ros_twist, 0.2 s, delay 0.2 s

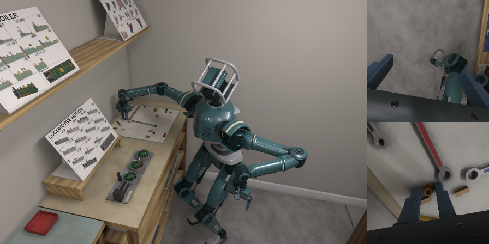R 358 -672 24, 0 0 -100, -49 87 0, 25. L 189 420 33, 0 0 -100, 42 -91 0, 110. Base. Camera 936 1023 1107, -47 -70 -54, -84 54 2

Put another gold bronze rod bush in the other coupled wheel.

right_twist: {linear: {x: 0.000, y: 0.000, z: 0.000}, angular: {x: 0.00, y: 0.00, z: 0.00}}
right_gripper: {position: 0.000}
left_twist: {linear: {x: 0.000, y: 0.000, z: 0.000}, angular: {x: 0.00, y: 0.00, z: 0.00}}
left_gripper: {position: 0.110}
cmd_vel: {linear: {x: 0.000, y: 0.000}, angular: {z: 0.00}}
